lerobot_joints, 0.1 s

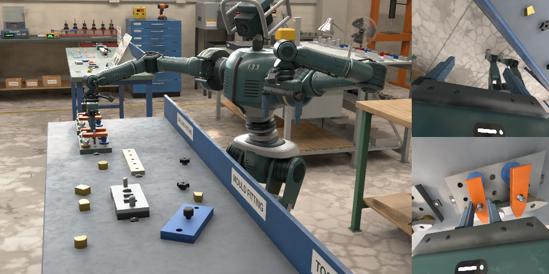R joints 96 81 -109 72 -85 77 21, 407 -597 71, 1 0 -100, 50 87 1, 28. L joints 148 77 -123 117 -69 105 -140, 339 359 285, 0 0 -100, 0 -100 0, 110. Torso joints 446. Base. Camera 1629 1293 666, -69 -67 -27, -70 71 2
{"right_j1.pos": 96.0, "right_j2.pos": 80.7, "right_j3.pos": -109.2, "right_j4.pos": 72.3, "right_j5.pos": -84.6, "right_j6.pos": 77.3, "right_j7.pos": 20.6, "right_grip.pos": 25, "left_j1.pos": 147.7, "left_j2.pos": 77.1, "left_j3.pos": -123.5, "left_j4.pos": 117.4, "left_j5.pos": -68.9, "left_j6.pos": 105.1, "left_j7.pos": -140.4, "left_grip.pos": 100, "t1.pos": 446.0, "forward.pos": 0.0, "left.pos": 0.0, "turn_left.pos": 0.0}

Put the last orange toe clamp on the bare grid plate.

{"right_j1.pos": 95.8, "right_j2.pos": 81.0, "right_j3.pos": -109.2, "right_j4.pos": 72.6, "right_j5.pos": -84.5, "right_j6.pos": 76.5, "right_j7.pos": 20.6, "right_grip.pos": 52, "left_j1.pos": 147.7, "left_j2.pos": 77.1, "left_j3.pos": -123.4, "left_j4.pos": 117.4, "left_j5.pos": -68.8, "left_j6.pos": 105.1, "left_j7.pos": -140.4, "left_grip.pos": 100, "t1.pos": 445.9, "forward.pos": 0.1, "left.pos": 0.1, "turn_left.pos": 0.0}
